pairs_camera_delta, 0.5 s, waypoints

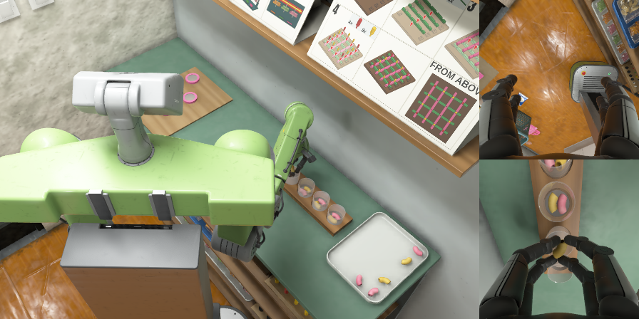R 181 28 1582, 2 63 78, -78 49 -38, 4, tips 18 -5 145, 18 16 146, -18 5 145, -18 -11 146. L -547 142 1524, 1 63 78, 100 1 -3, 126, tips 18 74 147, 18 -74 147, -18 -74 147, -18 74 147. Base. Camera 1333, -1 -63 -78

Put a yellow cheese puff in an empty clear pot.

R: position x=-1 y=+1 z=+4 rotation rx=+0.0 ry=-0.5 rz=-0.3 grip=-4 thumb thumb_x=+0 thumb_y=+3 thumb_z=-1 index index_x=+0 index_y=-10 index_z=-4 middle middle_x=+0 middle_y=-3 middle_z=-2 ring ring_x=+0 ring_y=+7 ring_z=-3 | L: position x=+0 y=+0 z=+0 | base forward=+0 left=+0 turn_left=+0.0
